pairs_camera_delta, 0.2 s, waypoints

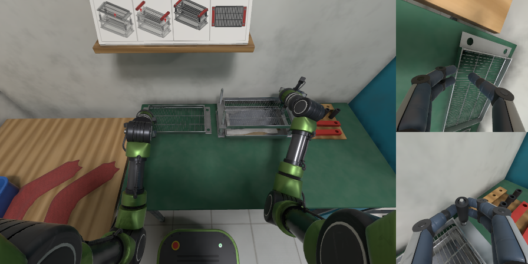R 436 -181 806, 52 -33 79, 82 46 -35, 15, tips 0 -16 145, 12 16 146, -12 17 146. L -214 -17 812, -5 22 97, -15 -97 21, 22, tips 0 20 146, 12 -18 147, -12 -19 146. Base. Head 0 55. Camera 1509, 0 -57 -82

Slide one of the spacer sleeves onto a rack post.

R: position x=+0 y=+4 z=+6 rotation rx=+0.6 ry=+0.5 rz=-0.4 grip=-15 thumb thumb_x=+0 thumb_y=+8 thumb_z=-2 index index_x=+0 index_y=-7 index_z=-2 middle middle_x=+0 middle_y=-9 middle_z=-3 | L: position x=+1 y=+0 z=+0 rotation rx=+0.2 ry=+0.2 rz=+0.1 grip=+1 thumb thumb_x=+0 thumb_y=+1 thumb_z=-1 index index_x=+0 index_y=+0 index_z=+0 middle middle_x=+0 middle_y=+0 middle_z=+0 | base forward=+0 left=+0 turn_left=+0.0
